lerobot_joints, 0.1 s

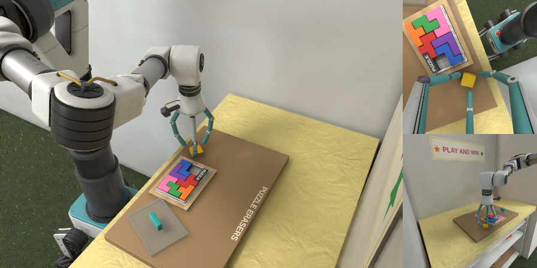R joints 88 24 -107 125 76 -77 -16, 410 26 53, 0 0 -100, -49 87 0, 55, tips 0 -33 200, 29 17 200, -30 17 199. Torso joints 376. Camera 785 -675 800, -33 67 -66, 91 41 -4
{"j1.pos": 88.3, "j2.pos": 23.8, "j3.pos": -107.4, "j4.pos": 125.1, "j5.pos": 76.4, "j6.pos": -76.6, "j7.pos": -16.1, "grip.pos": 31, "thumb_x.pos": 0.0, "thumb_y.pos": -33.1, "thumb_z.pos": 199.6, "index_x.pos": 29.4, "index_y.pos": 16.7, "index_z.pos": 199.5, "middle_x.pos": -29.6, "middle_y.pos": 17.0, "middle_z.pos": 199.3, "t1.pos": 375.7}

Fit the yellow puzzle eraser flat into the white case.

{"j1.pos": 87.3, "j2.pos": 23.8, "j3.pos": -108.2, "j4.pos": 124.4, "j5.pos": 75.2, "j6.pos": -76.0, "j7.pos": -16.6, "grip.pos": 26, "thumb_x.pos": 0.0, "thumb_y.pos": -28.0, "thumb_z.pos": 199.6, "index_x.pos": 25.7, "index_y.pos": 14.5, "index_z.pos": 199.5, "middle_x.pos": -26.4, "middle_y.pos": 15.4, "middle_z.pos": 199.3, "t1.pos": 375.7}
